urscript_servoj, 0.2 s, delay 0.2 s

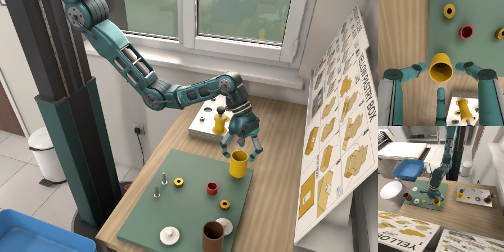R joints -3 37 82 -14 -81 -161, 626 2 140, 0 0 -100, -95 31 0, 69, tips 0 -43 153, 37 21 152, -37 21 152. Torso joints 740. Base. Camera 793 -720 810, -35 71 -61, 90 44 -1
servoj([-0.0503, 0.6498, 1.4317, -0.2396, -1.4220, -2.8180])
rq_move(136)
set_thumb([0.000, -0.043, 0.153])
set_index([0.037, 0.021, 0.152])
set_middle([-0.037, 0.021, 0.152])
set_torso([0.740])
set_base([0.000, 0.000, 0.0000])

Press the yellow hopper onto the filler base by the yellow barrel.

servoj([-0.0507, 0.6423, 1.4218, -0.2392, -1.4056, -2.8138])
set_index([0.037, 0.021, 0.153])
set_middle([-0.037, 0.021, 0.153])
set_base([0.000, 0.000, -0.0002])
